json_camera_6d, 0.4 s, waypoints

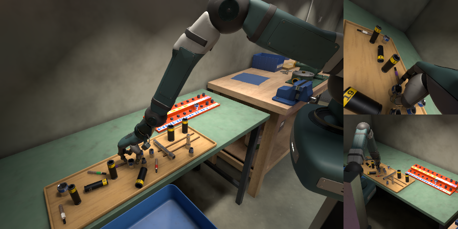R -160 180 724, 2 87 49, -97 -11 23, 20, tips 15 23 124, 15 71 125, 6 43 74. Base. Camera 554, -3 -87 -49
{"arm": {"position": [-0.160, 0.180, 0.724], "rotation": [-0.256, 0.480, -0.839, -0.966, -0.105, 0.235], "gripper": 0.020, "thumb": [0.015, 0.023, 0.124], "index": [0.015, 0.071, 0.125], "middle": [0.006, 0.043, 0.074]}, "base": [0.000, 0.000, 0.000]}

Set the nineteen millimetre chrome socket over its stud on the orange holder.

{"arm": {"position": [-0.162, 0.180, 0.724], "rotation": [-0.255, 0.478, -0.840, -0.967, -0.105, 0.234], "gripper": 0.015, "thumb": [0.015, 0.028, 0.124], "index": [0.015, 0.067, 0.125], "middle": [0.006, 0.044, 0.074]}, "base": [0.000, 0.000, 0.000]}
